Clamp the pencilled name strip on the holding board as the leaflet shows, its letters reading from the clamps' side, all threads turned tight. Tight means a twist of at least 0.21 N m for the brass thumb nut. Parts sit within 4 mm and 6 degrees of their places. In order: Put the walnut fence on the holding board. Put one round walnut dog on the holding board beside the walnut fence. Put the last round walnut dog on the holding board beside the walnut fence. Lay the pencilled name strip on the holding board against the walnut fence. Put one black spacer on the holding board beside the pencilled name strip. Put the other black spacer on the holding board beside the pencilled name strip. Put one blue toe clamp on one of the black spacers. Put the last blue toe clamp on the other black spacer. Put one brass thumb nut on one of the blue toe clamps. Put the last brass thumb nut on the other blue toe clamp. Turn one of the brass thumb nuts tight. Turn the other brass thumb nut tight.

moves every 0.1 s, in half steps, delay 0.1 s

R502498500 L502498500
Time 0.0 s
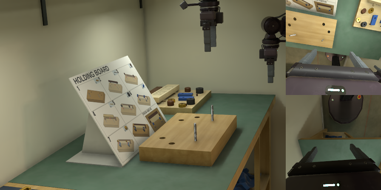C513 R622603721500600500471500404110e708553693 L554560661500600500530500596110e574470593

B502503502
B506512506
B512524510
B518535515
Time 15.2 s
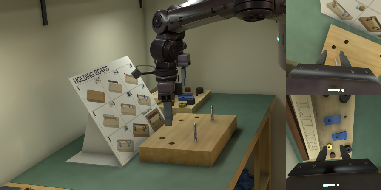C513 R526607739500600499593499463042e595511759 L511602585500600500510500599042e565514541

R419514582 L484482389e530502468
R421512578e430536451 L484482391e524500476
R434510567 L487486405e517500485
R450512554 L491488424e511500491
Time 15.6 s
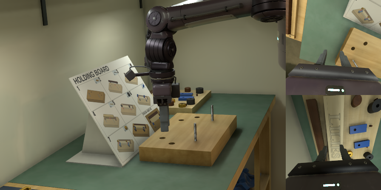C513 R508610756501600499593499463042e582517751 L507599560500600500510499599042e573515532

R463506539 L496490448
R476502524 L498492466
R491498511 L501494484
R500498502
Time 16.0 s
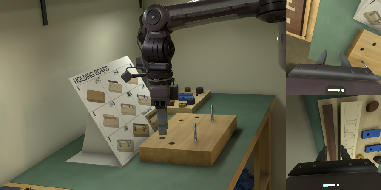C513 R500612764500600500593500463042e572524741 L505597550500600500510500599042e576515530

hold
hold
L502500502
hold
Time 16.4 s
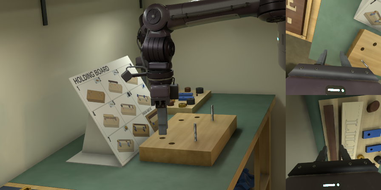C513 R500611764500600500593500463042e571524741 L506597550500600500510500599042e576515530

R506500500
R508500499 L504498502
hold
hold
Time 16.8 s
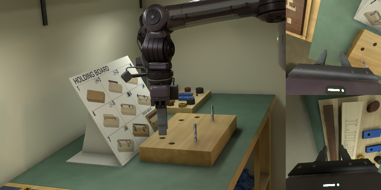C513 R500612764500600500593500463042e572524741 L506597550500600500510500599042e576515530

hold
hold
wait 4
R502512500
R498526502
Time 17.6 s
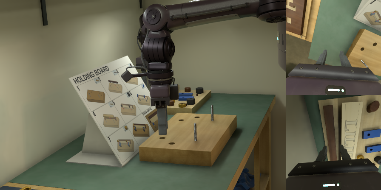C513 R500612764500600500593500463042e572524741 L506597550500600500510500599042e576515530

R498534502
R500536500e482544477
R504530500
R506520498500500500460
